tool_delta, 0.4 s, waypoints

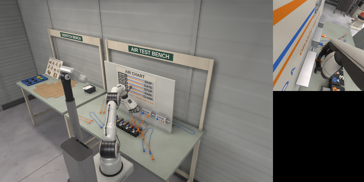R -44 1083 1628, 11 93 36, 66 20 -73, 0, tips 23 51 155, 26 78 156, 9 64 89, -15 62 79, -32 60 72. Base. Camera 2063, -1 46 89, 100 2 0

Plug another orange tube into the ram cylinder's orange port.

R505499502500500500500t505521489i504481489m500500500r500500500l501500500 B500500500
